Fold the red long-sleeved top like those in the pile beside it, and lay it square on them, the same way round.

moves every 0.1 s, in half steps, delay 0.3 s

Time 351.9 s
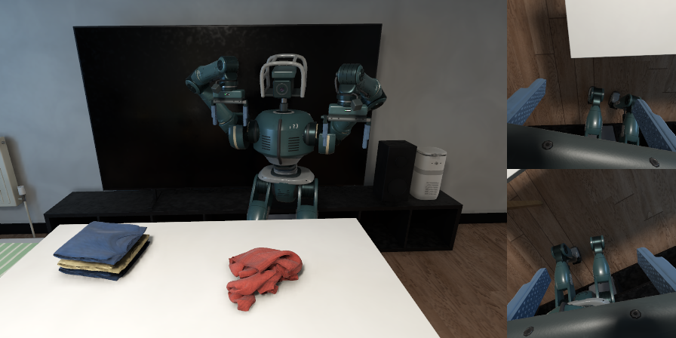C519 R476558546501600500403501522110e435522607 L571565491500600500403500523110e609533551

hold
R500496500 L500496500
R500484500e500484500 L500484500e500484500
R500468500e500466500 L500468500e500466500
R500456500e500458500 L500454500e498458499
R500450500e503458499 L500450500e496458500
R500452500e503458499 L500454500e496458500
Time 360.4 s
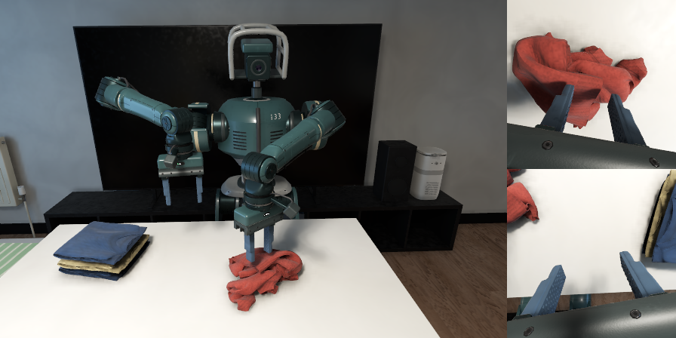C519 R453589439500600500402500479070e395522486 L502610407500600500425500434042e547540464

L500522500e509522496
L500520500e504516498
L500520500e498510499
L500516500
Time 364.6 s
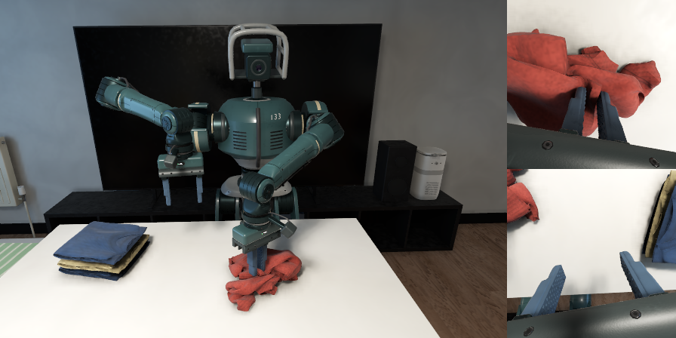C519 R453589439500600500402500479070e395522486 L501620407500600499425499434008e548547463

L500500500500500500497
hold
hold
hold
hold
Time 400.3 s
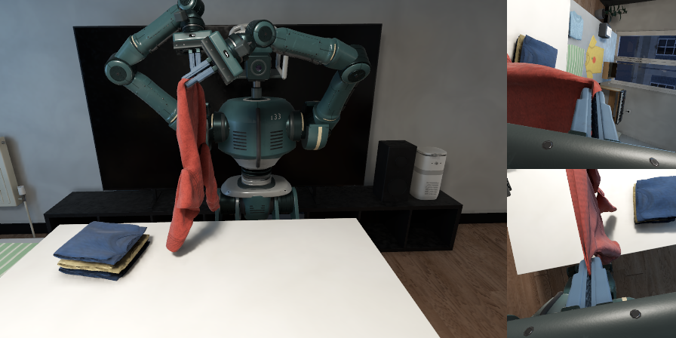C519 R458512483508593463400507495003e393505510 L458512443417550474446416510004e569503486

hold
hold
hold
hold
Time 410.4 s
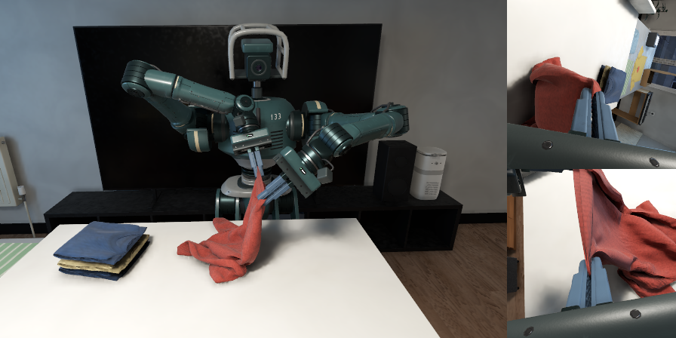C519 R504577452523579443403521490003e419512477 L503577413423562484437423505004e598542475

hold
hold
hold
R506506501 L507508500
R515516502498500499500 L514518499503500499500
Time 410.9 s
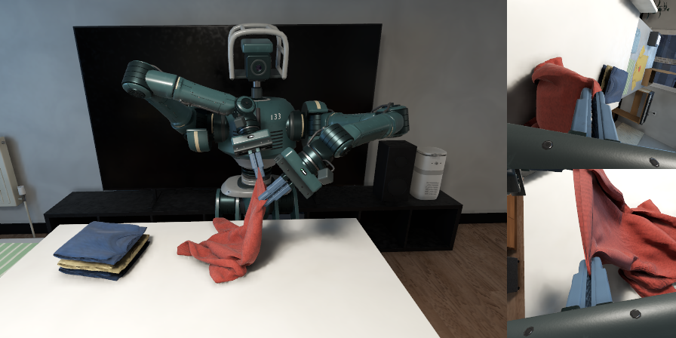C519 R504577453523579443403521490003e419512477 L504576413423562484437423505004e598542475

R524526502 L523528500
R530532503498498496500 L531534502501500498500
R533536503 L532538504502500497500
R533536503499500497500 L532538504504500498500
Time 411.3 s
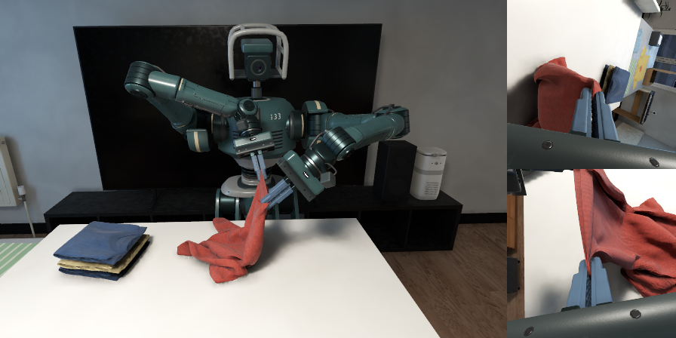C519 R507581453523579443403521490003e423513475 L506580413423562485437423504004e600545475

R535534504499500497500 L533536503504500498500e514512508
R535534504498498496500 L535534504e514510508
R534532505 L535534504501500498500
R535532504498500496500 L535536504504500498500
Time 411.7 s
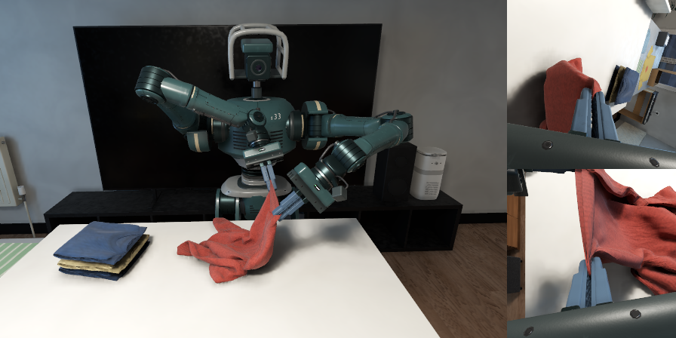C519 R514589453525578442403523489003e433516470 L514588414424564486435424503004e604548478

R535532504e545516489 L535534504
R535532504499500497500e544518491 L535532504502502497500
R536530505498498496500e542520492 L535532504
R536530505498498496500e542522492 L535532504503500499500
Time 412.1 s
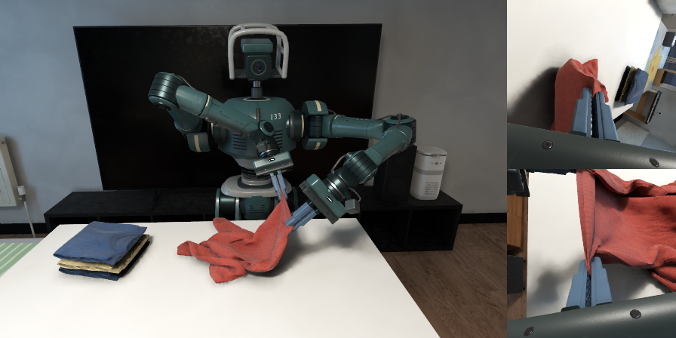C519 R522596454527576441404525488003e443520467 L521596414425565488434425502004e608552480

R535530506e541522493 L536532505503500499500
R536530505499500497500e542526494 L536530505504500498500
R538530506498498496500e540526495 L536530505
R538528506498498496500e539524497 L536530505502500497500
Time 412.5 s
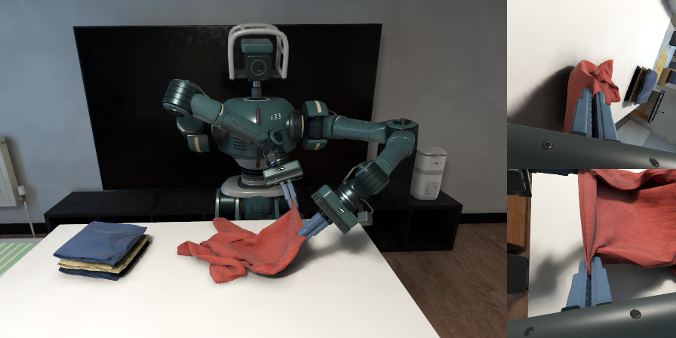C519 R530603455529575441405527487003e452525465 L529603415426566489434425501004e611556483

R537530507500498496500e538526499 L538532506504502498500
R537530507500498496500 L538530506504502498500
R538530506499498495500 L538530506
R537530507 L540530507502500497500
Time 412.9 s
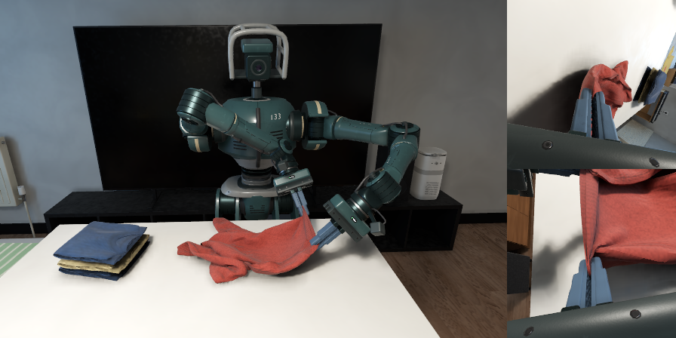C519 R539610456531574440405529486003e461531464 L538610417427567492432426499004e614559485

R539528508499500497500 L540528507505502496500
R540526507499498495500 L538528506
R540526507e525540501 L541526505504500498500
R542522508500498496500e518552497 L542524508504500498500
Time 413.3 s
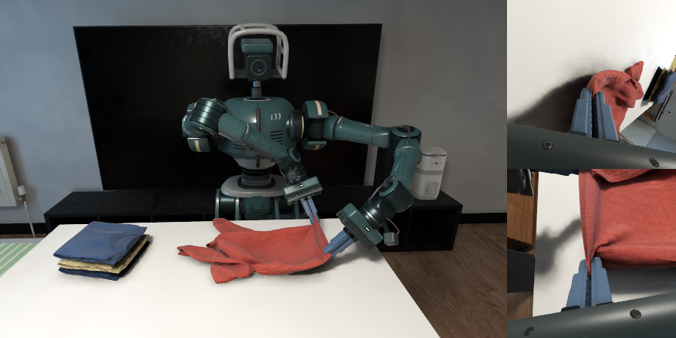C519 R547617457534573440406531485003e470537464 L546616418428569494431428498004e616561488

R543518509e520558498 L543522506502502497500e507522511
R543516509498498496500e520554502 L541518505502502497500e508536518
R543516506e526542508 L543516506e508544518
R543512506e526536510 L544512504e507544520
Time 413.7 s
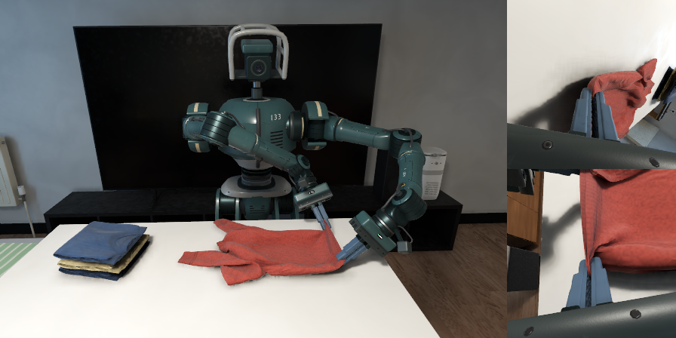C519 R557622458536572440407534484003e475548464 L556622419429570496430429498004e618565490

R538506506e522532510 L537508503e503540515
R526504503e514526508 L526506503e500532512
R512502502e505514503 L513502501e500514507
L504500500500500500500e500504500
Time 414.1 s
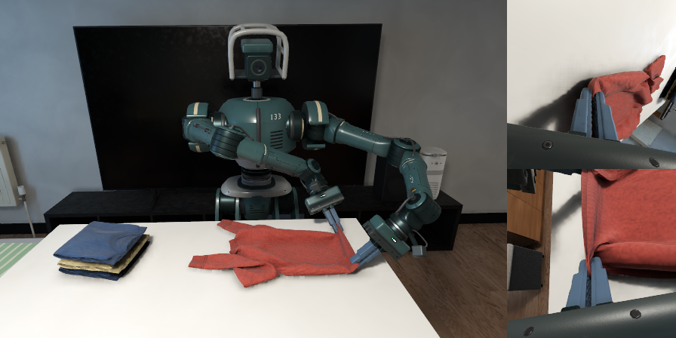C519 R566624459537571440408535483003e480557466 L565624420430571497429430497004e619574494

hold
hold
R500500500
R500500500500500500523 L500502500500500500516
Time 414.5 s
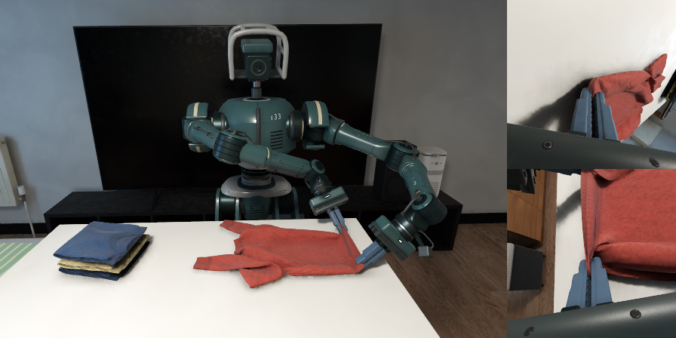C519 R567625459538570440408535483003e481559467 L567625421430571497429429497004e619576495

hold
hold
hold
hold
R501498503 L503498499
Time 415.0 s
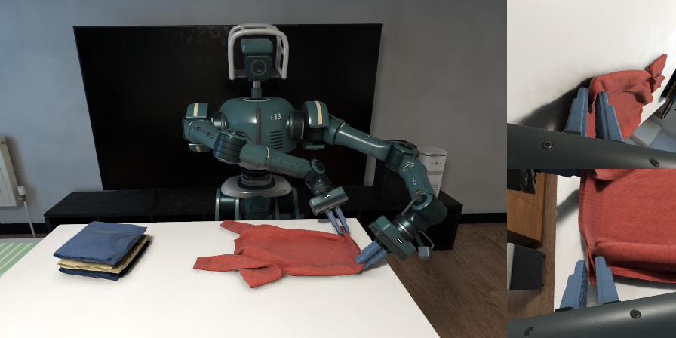C519 R568625460538571440408535483021e481559467 L567625421429571497429429497019e619577495

R501494505 L509494500500498500500
R501490510 L516490500501498498500
R501484514500500500504e500504500 L521486500500498496504
R501480514e497506498 L521482500499496497500
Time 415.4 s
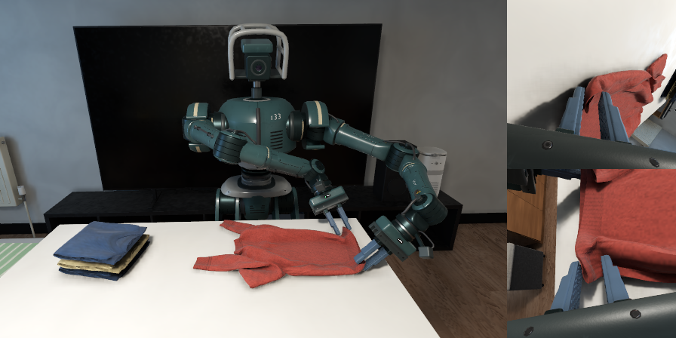C519 R568624460538570440408535483026e482559467 L568624421430571497429429497020e620576495

R499478513500500500504 L516480500499496497508
R498476512502500501500 L510480499501496494500
R491472511505502503504 L504478498501492489505
R479468509508502507500 L500476496501490487500
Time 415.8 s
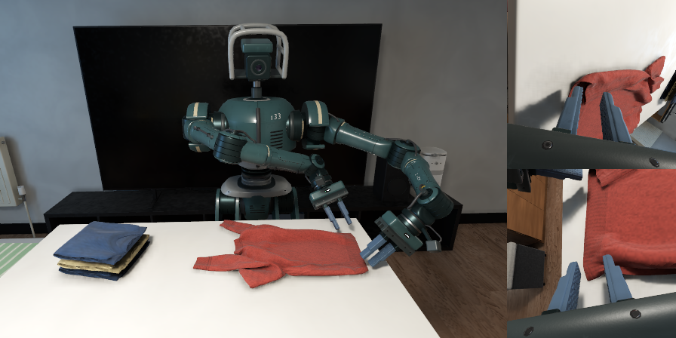C519 R568620463538570440408535483033e481558467 L572621421431573495428431495028e621574497

R467462509508502509504 L498472492502488485506
R455458506508502509500 L495470488503486483500
R446456506509502508504 L494468487501488482505
R439456506509502508500 L492468486501488482500
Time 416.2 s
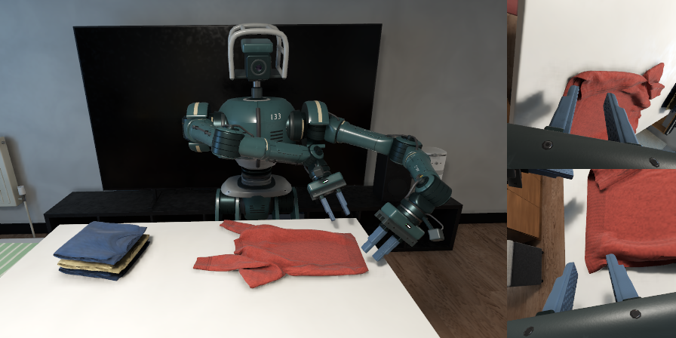C519 R565614465535574443407533485041e480555466 L572616420438578492423437490037e622571497

R434458506510502510504 L492468486503488483505
R432464502510502510500 L491470488502488485500
R431470500509502508500 L490472490502488485503
R433478501509500508500 L492476491502490485500
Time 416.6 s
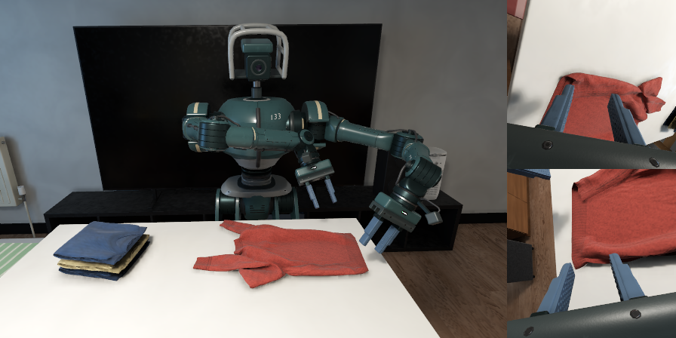C519 R550603467528581449404527489049e468547462 L571608416452587487416450480049e621565495

R436482500511500509505 L491478492502494488500
R436486498511502509500 L490478494500496491500
R434488499512502507500e439502493 L490478494500496493504
R431488500512500507500e434504495 L490480494502498492500
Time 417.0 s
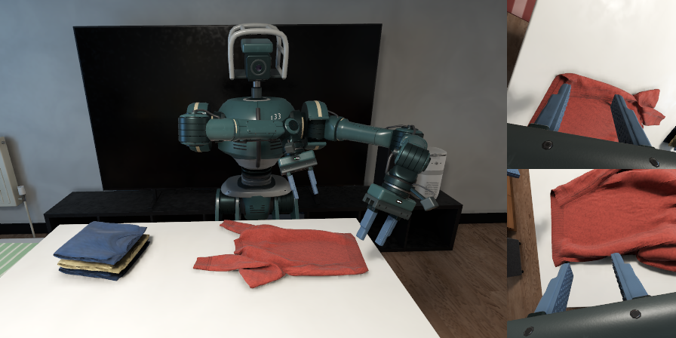C519 R535597468523586455403522491054e455544459 L569602415463591485413460473052e619561491

R429490499511500509504e430500497 L490482494502498492500
R428490498509500508500e430500501 L490480494502498492500
R425488498510500506500 L489480496502498492504
R422490499512502507500 L489482496501496494500
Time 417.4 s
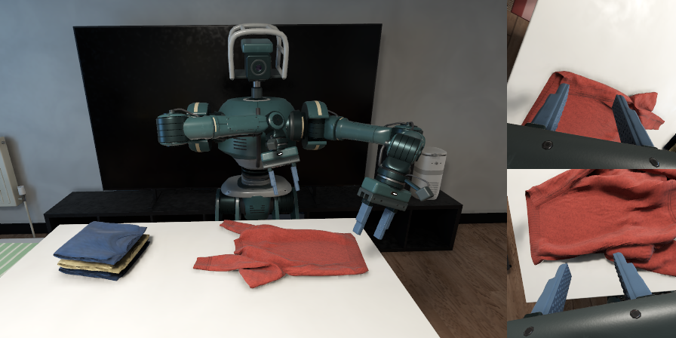C519 R520594468519591463402517493058e440544458 L566598413469594484411465471056e616559488

R419492500512502507504 L490484494500496493500
R419492500512500507500 L490484494502498492500
R416492498511500509500 L486482497502498492505
R414492497511500509500 L486484497502498492500
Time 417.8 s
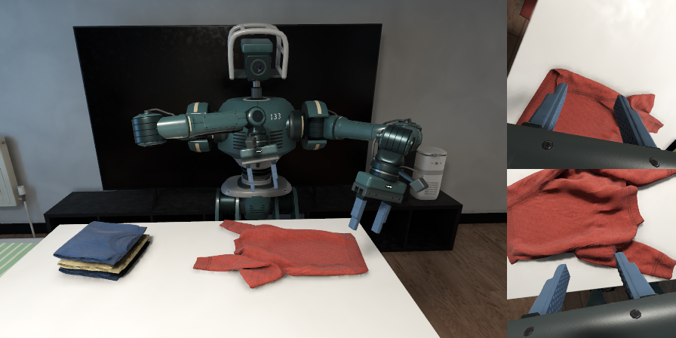C519 R503592468514595471401514495062e423544461 L564594412474595484410471468060e613556485

R413494499512500507504 L488486498502498492500
R410496499512500507500 L489488496500496491500
R406496499511500509500 L486488497500498493504
R404496498511500509500 L486488497501498494500
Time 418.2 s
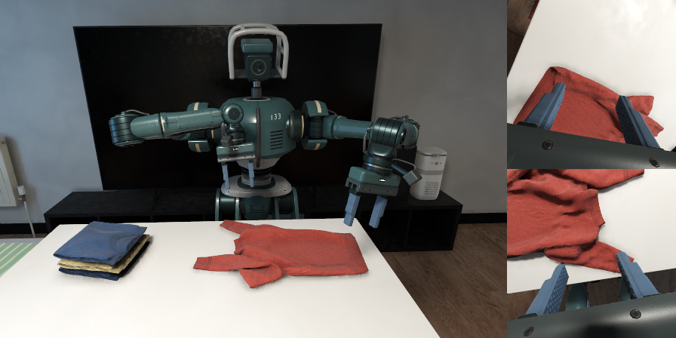C519 R486590468510597478401509496066e409546466 L561590411480597486409476467065e610553482

R403498500512502507503 L488490498502496492500
R415500500510502506500e437508565 L489492499502498492500
R436500500508500507500 L488494500500500496500
R462500499 L496498500501498498500
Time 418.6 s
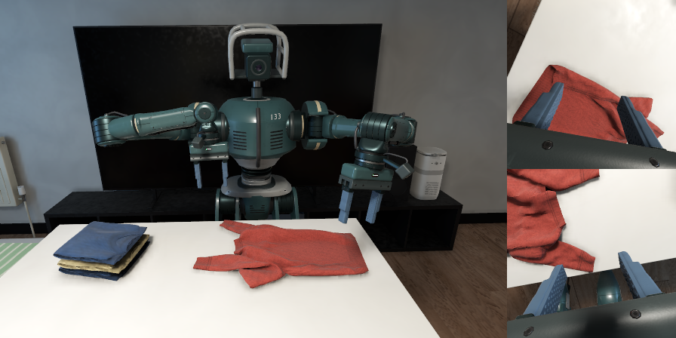C519 R465590468505599487400505496069e390549479 L558588411486598486408482464069e607551479

R485500498 L498500499
hold
L500500500
hold
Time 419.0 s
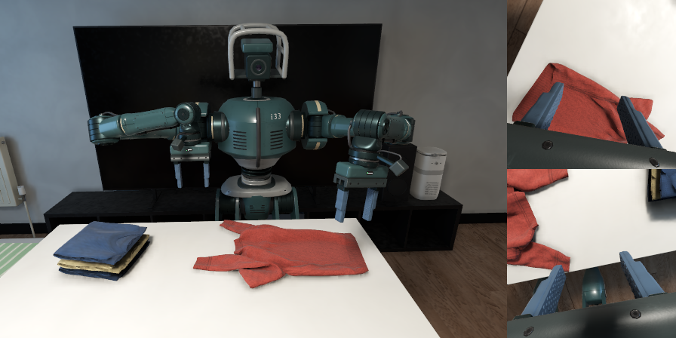C519 R453590468502600492400502497069e380551490 L557587411489599487408485463069e605549478

R503502502500502500500 L492500502498502499500
R507504504502504501497 L477500503
R510508506503504499500 L459502504497504498500
R513512510503506499500 L443504507496506495497
R515514511502508501500 L435504509496508495500
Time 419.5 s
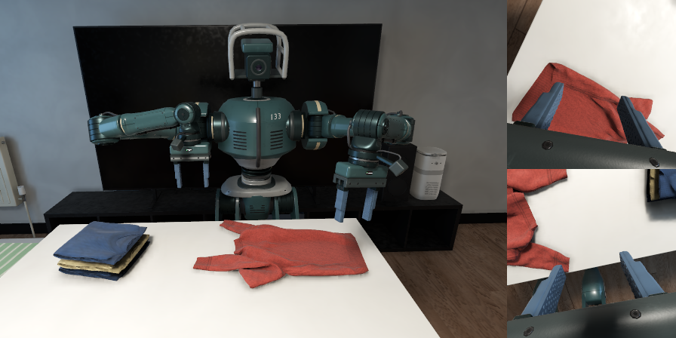C519 R453590468502600492400502498069e381551490 L555587411489598486408485464069e604549477

R515514511502510501496 L433504508497508498500
R516514512501510498500 L436508507497508498500
R516514512501508498500 L435510509495508497500e467494481
R516514509502508501500 L435510509495508497500e468492484
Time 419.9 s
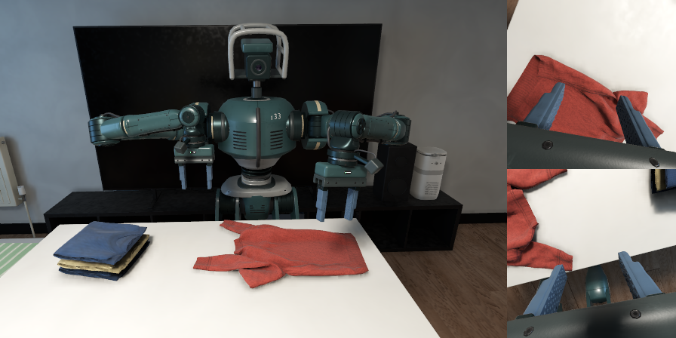C519 R456592470501600493400501503063e383551487 L542588413491598484406487469066e598549473

R516516509502508501496 L438510508495506497496
R515516511503508499500 L439512509495506497500
R515516511503510499500 L438512511497508498500
R516516509502510501500 L438512511498508496500
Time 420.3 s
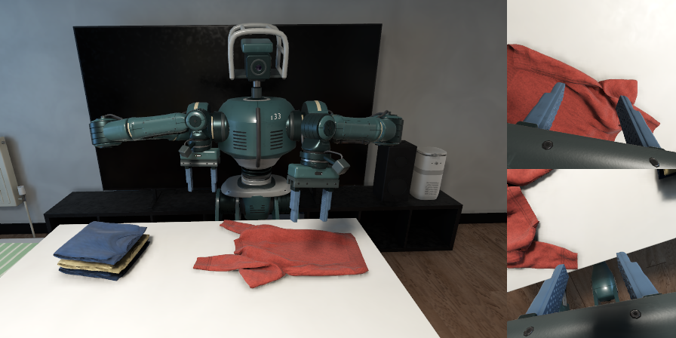C519 R460596472501600494400501510059e386552483 L528590415493598481404488475062e590548469

R516516509500508500496 L441514510496508495497
R516518509501508498500 L441514510495508497500
R516518509503508499500 L441514510497508498500
R514518508502508501500 L441516510497506498500
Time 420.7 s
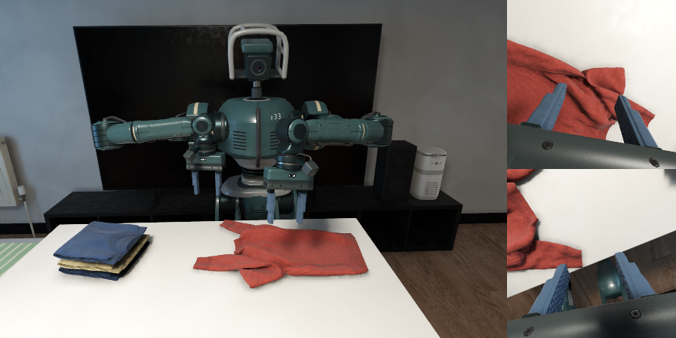C519 R463599474500600496401501516058e388553481 L516592417494598479403490480062e583548467

R514518508502506501497 L443518511498506496495
R514518508501506498500e515502490 L443520511498508496500
R514518508501506498500 L442524513498508496500
R514518508500506500500 L444526514498508496500
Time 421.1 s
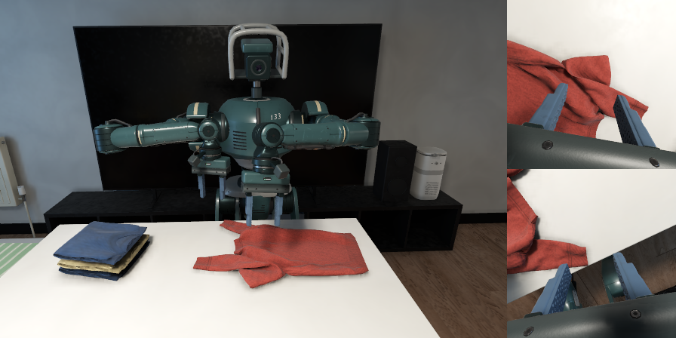C519 R466603476500600497403500523051e392555477 L501596419495597476401492486055e571549463

R515520506500506500496 L445528512499508497496
R516522509503506499500 L445532512499506497500
R514522508503506499500 L446534513498506496497
R515520506500508500500 L446534513498508496500
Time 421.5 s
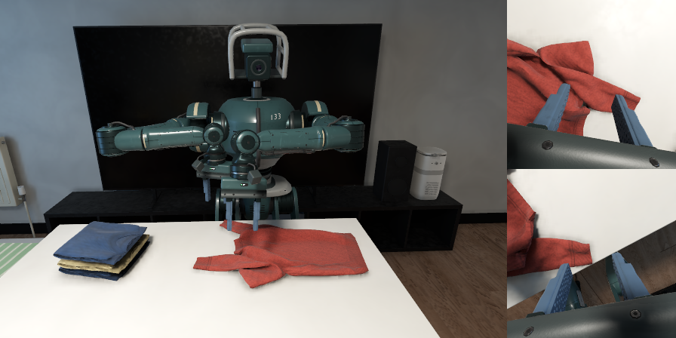C519 R470608478500600498404501528048e395556474 L489601423497597474400495492050e559551462

R515522506500508500497 L446536513498508496500
R512522507503506499500 L447538516498508496500
R513522505503506499500 L447538516499508497497
R513520505500506500500 L456534512498506499500
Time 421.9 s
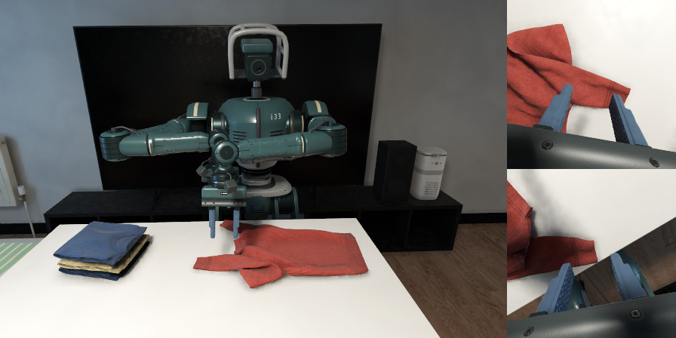C519 R473612480500600499406500533044e399559471 L477609425498596473400498498047e547554462

R510516503500504500500 L467526509498504499500
R505508503 L480516507
hold
hold
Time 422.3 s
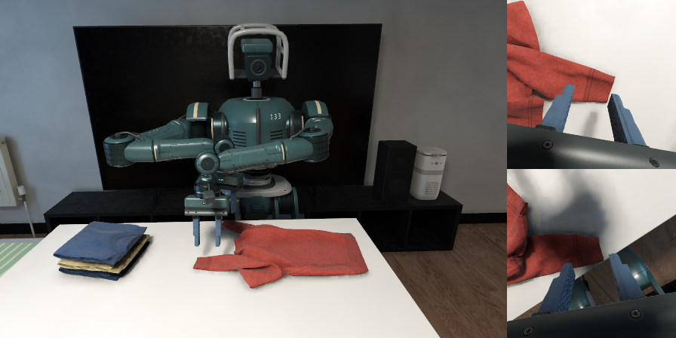C519 R476617481500600500407500537044e402562469 L466617428499596472400500503044e538558464

R500500500
hold
R500502500 L498500499
R499508502 L498506499
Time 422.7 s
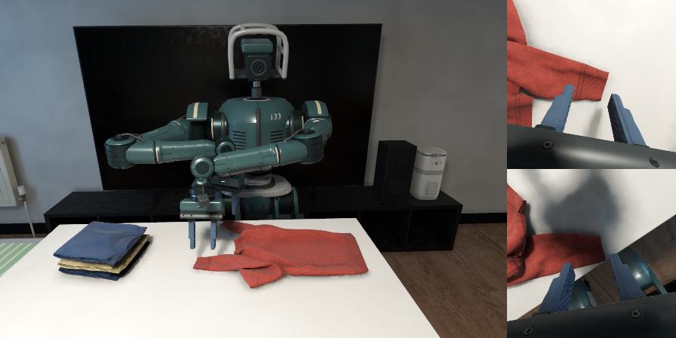C519 R476618481500600500407500537044e402562469 L465618429499596472400500503044e537558465

R499514502 L500512500
R499520502 L498518499
R497524501 L498522499
R496528502 L498524499500502500500
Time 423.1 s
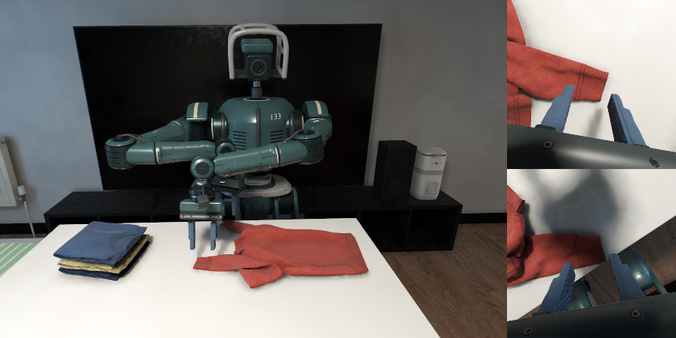C519 R476620481500600500407500537044e402563469 L464620429499596472400500503044e536559465

R498526503 L498524499
R499520502 L498518499
R499514502 L498512499
hold
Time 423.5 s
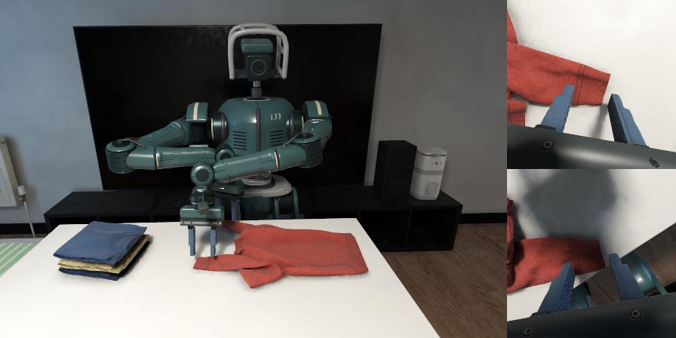C519 R476625482500600500407500537044e401567470 L464625429499596472400500504044e536562465

R500502500
hold
hold
hold
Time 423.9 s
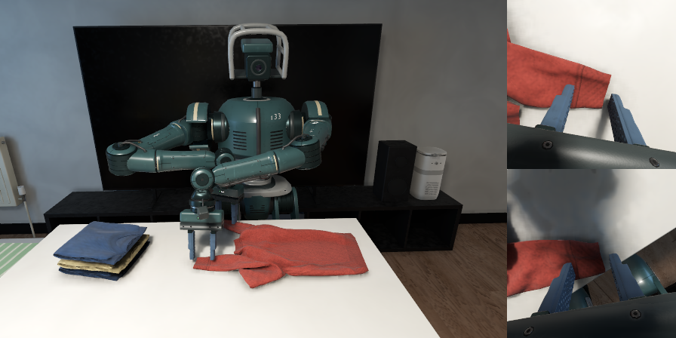C519 R476627482500600500407500537044e401568470 L464626429499596472400500504044e535563465

hold
R500502500 L500502500
L500504500
R500504500 L500506500
R500504500 L501506498
R500504500
R500506500 L499504497
R500506500 L498506499
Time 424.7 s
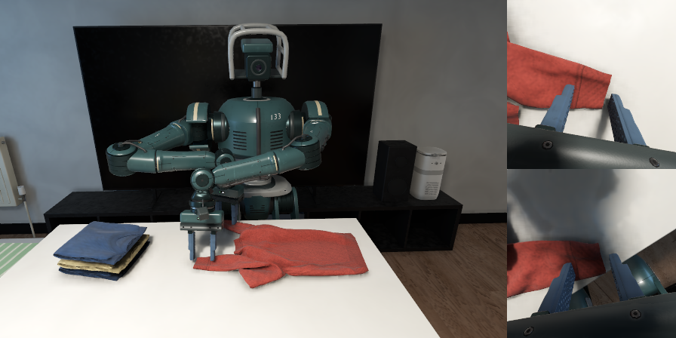C519 R476628482500600500407500537044e401568470 L464627429499596472400500504044e535563465

R500504500 L500506500
R500504500 L501504498
R500504500
R500504500498500499493 L498504499500500500494
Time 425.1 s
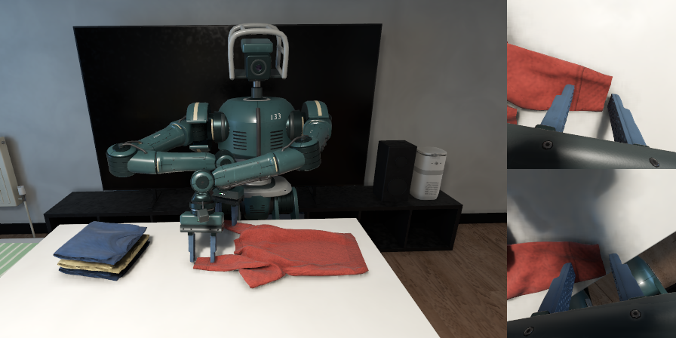C519 R476629482500600500407500537044e401569470 L464628428499596472400500504044e535564465

hold
hold
L500504500500500500497
L500506500500500500490
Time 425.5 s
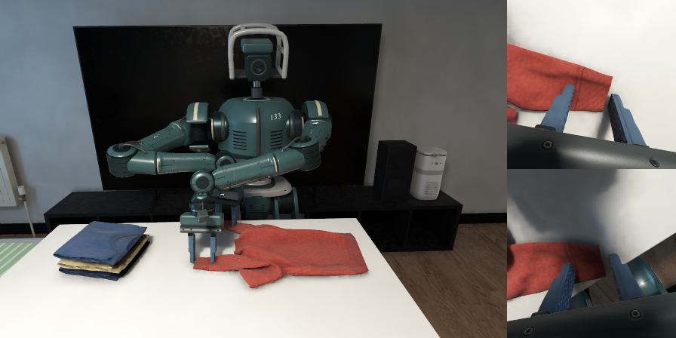C519 R476629482501600499407501537038e401569471 L464628428499596472400500504038e535564465

R497504501
R497504501502500501492 L498504499500500500503
hold
hold
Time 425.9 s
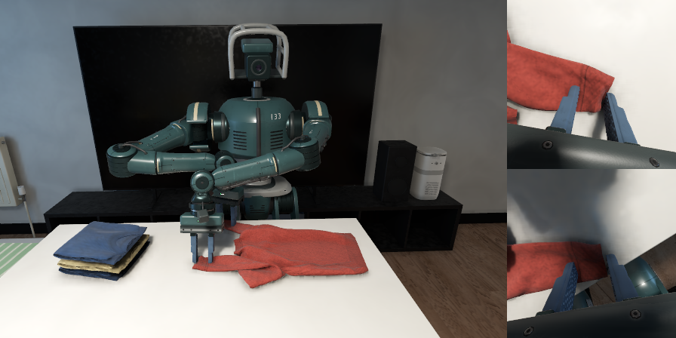C519 R476629482501600499407501537038e401569471 L464629428500596472400501504028e535564465

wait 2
L500506500
hold
R498506499
hold
R497504501
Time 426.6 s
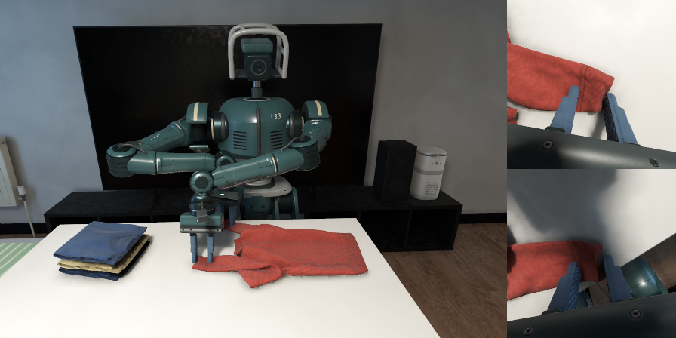C519 R476629482501600500407501537030e401569471 L464629428500596472400501504032e534564466

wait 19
R498506499
hold
R498504499
hold
hold
hold
hold
hold
hold
hold
hold
hold
hold
hold
hold
hold
hold
hold
hold
hold
hold
R497506501499500502494 L500506500502500501492
hold
R497504501 L500506500501500503492
L498506499
R498506499502500501493 L498506499500500500494
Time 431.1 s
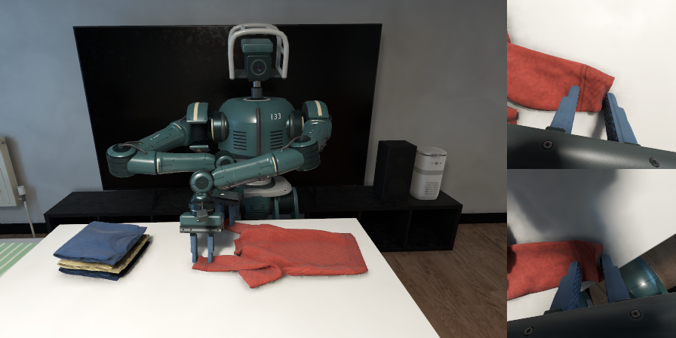C519 R476629482501600499407501537024e401569471 L464629428500596472400501504024e534564466

hold
R497504501
hold
R497504501501500503494 L497504501502500501493
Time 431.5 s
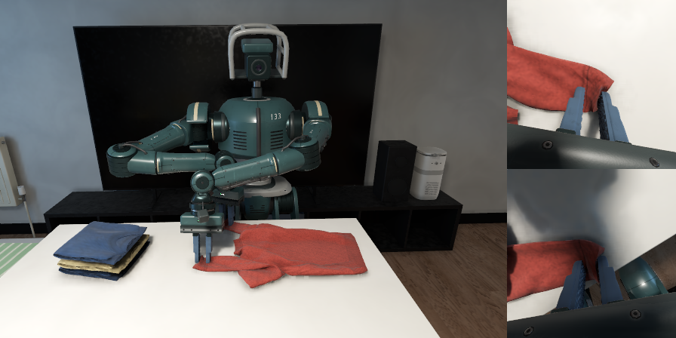C519 R476629482501600499407501537017e401569471 L464629428500596472400501504018e535564465

hold
L498506499
hold
R498506499500500500496 L498506499499500502496
hold
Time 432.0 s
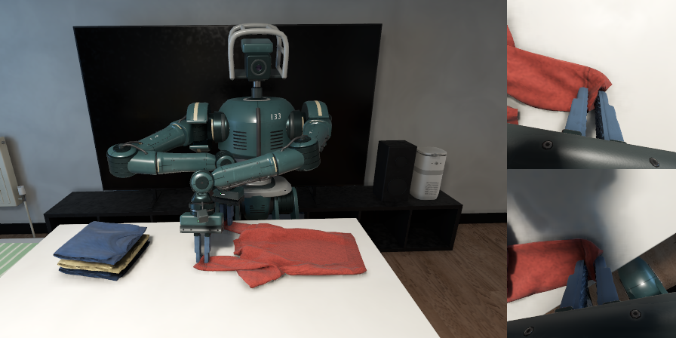C519 R476629482500600499407500537012e401569470 L464629428500596472400501504011e534564466

R497504501
hold
R497506501502500501495
L500504500
R498504499
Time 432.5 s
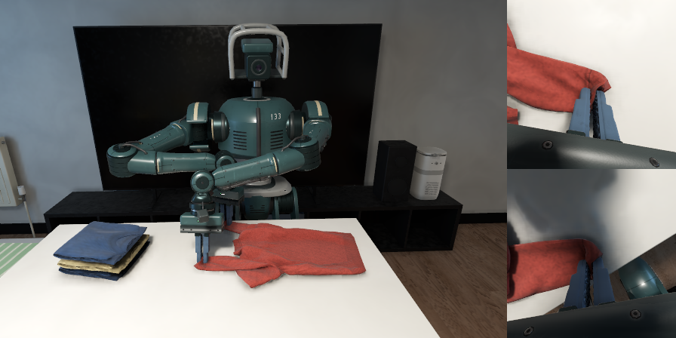C519 R476629482501600499407501537006e401569471 L464628428499596471400500504006e535564465

L498506499502500501495
hold
hold
hold
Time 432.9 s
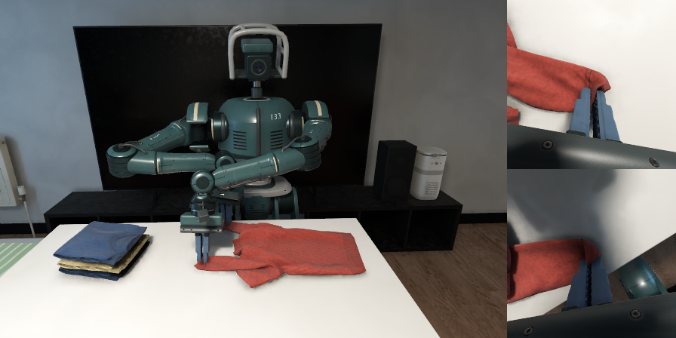C519 R476629482501600500407501537003e401569471 L464628428499596472400500504006e535564465

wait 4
R498506499
hold
hold
R499496502499502502500 L501496498500496500500
R501484503499504502500 L504486498499492502500
R505470503502506501500 L507474495496488502500
R507460504502508501500 L512464491495486504500
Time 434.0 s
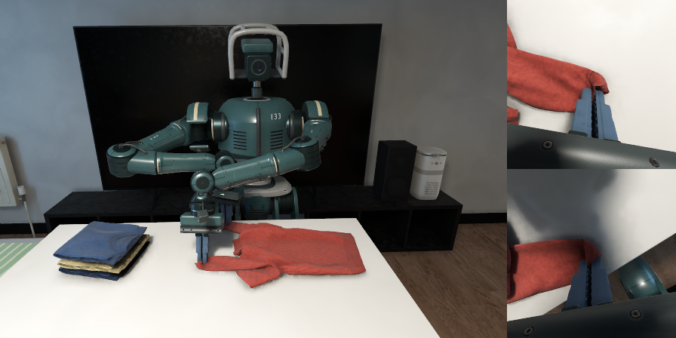C519 R476629482500600500407500537003e401569470 L464628428499596472400500504003e535564465

R510460503502510501500 L514464487495482509500
R510464503503512502500 L514468483493480512500
R511466504506512501500 L515468478492478514500
R513466505507514500500 L515470474492478514500
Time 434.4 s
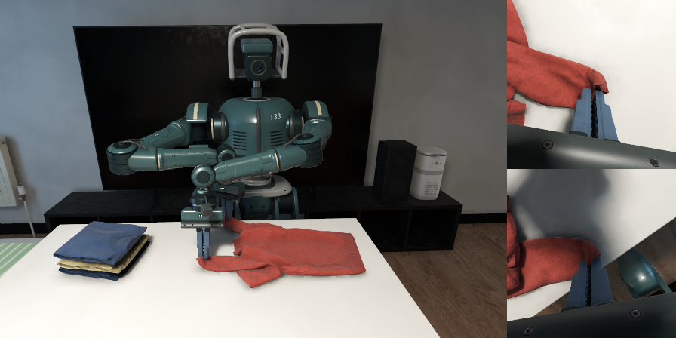C519 R477622483500600500409500542003e403565469 L466622426499595469400497494003e538560464

R516470504507514500500 L517472470491478516500
R517470503504514500500 L519472467491476516500
R519472504504514500500 L521474464491476516500
R519474506506514501500 L522474462491476516500
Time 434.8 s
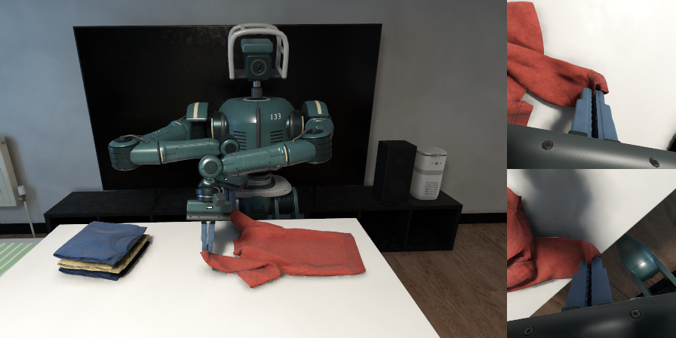C519 R480614484500600505414497551003e406562467 L469615421495593463403486478003e544557463

R520472505507516500500 L522476462491478516500
R520474505507516500500 L524478463491478516500
R521476503506514501500 L523482465491478516500
R521476503506514501500 L525482464491478516500
